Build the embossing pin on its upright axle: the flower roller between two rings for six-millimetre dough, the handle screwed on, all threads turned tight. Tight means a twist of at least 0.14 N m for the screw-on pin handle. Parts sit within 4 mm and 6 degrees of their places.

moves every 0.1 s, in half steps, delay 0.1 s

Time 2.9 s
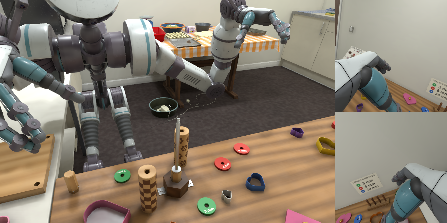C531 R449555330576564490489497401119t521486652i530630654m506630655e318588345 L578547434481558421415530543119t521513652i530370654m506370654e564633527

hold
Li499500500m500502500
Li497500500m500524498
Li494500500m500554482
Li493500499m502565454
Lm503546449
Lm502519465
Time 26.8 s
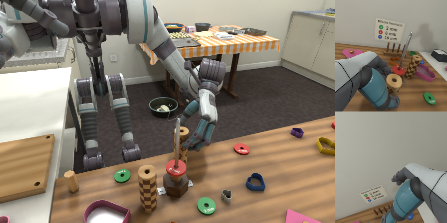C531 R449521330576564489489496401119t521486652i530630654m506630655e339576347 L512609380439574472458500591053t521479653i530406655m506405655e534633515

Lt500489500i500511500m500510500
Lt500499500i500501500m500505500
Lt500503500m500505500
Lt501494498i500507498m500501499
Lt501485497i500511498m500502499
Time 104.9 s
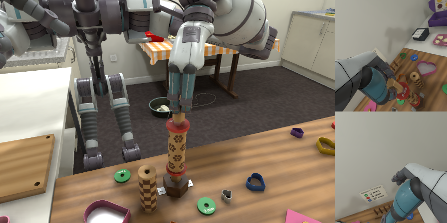C531 R449521330576564489489496401119t521486652i530630654m506630655e339576348 L507563354501600501524499597017t521460653i534420655m509426652e585553456

L501498498501594503500t502492498
L500498500501596503500t503491498i498511497m500502500
L500498500502598501500e477512439
L500498500501602498500e472496424
L500498500500580500500t501496499i500505499m499500500
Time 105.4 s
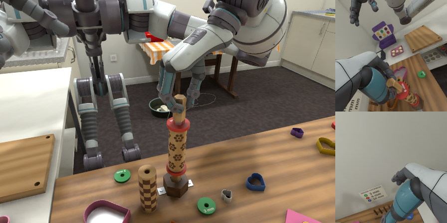C531 R449521330576564489489496401119t521486652i530630654m506630655e339576348 L507563354500600500591500542015t520460653i534420655m509428653e581558449

L499498502502542501500t499500500i501500500m500499500
L502498504503486499500m500498500e507490511
L502500504501434498500t498500499i500500499m501498500
L501500503501406498500m500498500
L499500502500400500500t500501500i500498500m500498500
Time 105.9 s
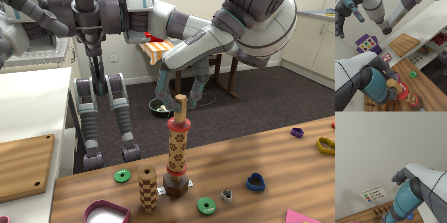C531 R449521330576564490489497401119t521486652i530630654m506630655e339576348 L507563354500600500596500528019t521462653i535418655m509427653e580556446

L498500499497402501500t500505500i500495500m500493500
L498500499497404501500t500507500i500496500m500491501
L500500500497406501500t501505500i499499499e506498518
L500500500497404501500t501502500i499501500m500497501e490522482
L498502499497402501500t501498500i500502500m500500501
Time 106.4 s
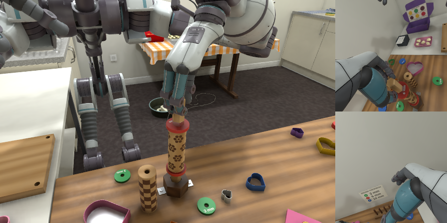C531 R449521330576564489489497401119t521486652i530630654m506630655e339576348 L507563354500600502538498593032t520468653i534414655m509417653e585552457

L499500497497400498500t500495500i500505500m500503501
L498498499497400498500i500505500m500504500
L498498499497432498500i500505500m500505500
L498498499t500502500i500505500m500505500
L500498500i500505500m500504500
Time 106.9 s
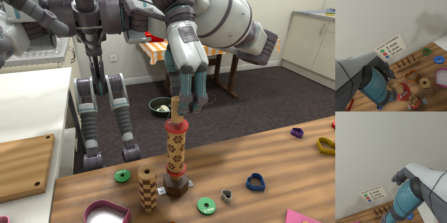C531 R449521330576564489489497401119t521486652i530630654m506630655e339576348 L507563354499600500458500591023t521464653i534420655m509421654e580555444

Lt501497499i500501499m500500499
Lt501494499i499500499m500499499
L498500499500498500500
L498500499500494500500i500502500m500501500e500488496
L500500500500508500500e507484511
